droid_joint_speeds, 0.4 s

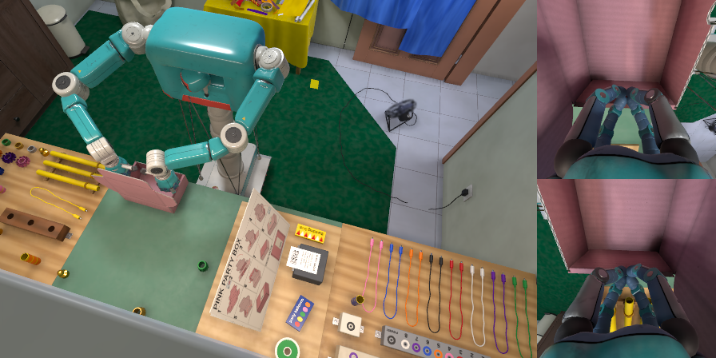R joints 63 51 -68 91 -101 81 -83, 482 -247 89, -2 1 -100, 71 -70 -2, 2, tips 0 -9 124, 9 0 124, 0 7 122, -7 0 122. L joints 75 5 -68 56 -109 86 -70, 481 -39 85, -1 -1 -100, -70 -72 1, 4, tips 0 9 124, 9 0 124, 0 -8 123, -9 0 124. Torso joints 471. Base. Camera 933 481 1253, -45 -11 -88, -25 97 1

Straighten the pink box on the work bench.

[0.01, 0.04, 0.03, 0.04, 0.05, 0.02, 0.01, 0.90, 0.000, -0.023, -0.001, 0.018, 0.000, -0.001, 0.000, 0.022, -0.002, -0.030, 0.000, 0.002, 0.00, 0.01, 0.00, 0.02, 0.00, 0.00, 0.01, 0.98, 0.000, 0.000, 0.000, 0.000, 0.000, 0.000, 0.000, 0.000, 0.000, 0.000, 0.000, 0.000, 0.000, 0.000, 0.000, 0.000]
